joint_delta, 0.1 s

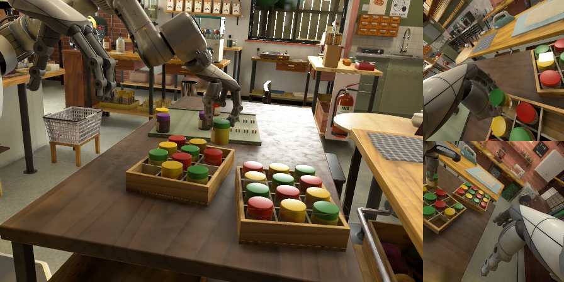R joints 76 73 -35 97 -104 94 -142, 616 -293 253, 0 0 -100, 100 0 0, 104, tips 9 -10 133, 25 112 135, 6 113 135, -11 113 131. L joints 119 23 -123 70 100 -68 106, 801 59 128, 0 0 -100, -74 -68 0, 37, tips 14 -23 134, 26 -77 135, 7 -76 135, -11 -47 60. Torso joints 579. Base. Camera 938 -800 365, -17 93 -32, 98 20 6

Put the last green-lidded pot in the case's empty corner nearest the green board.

Rt500500500i500500500r500500500 L496491484500505512510485t502482496i499510498m500507498r500500500 B500500500
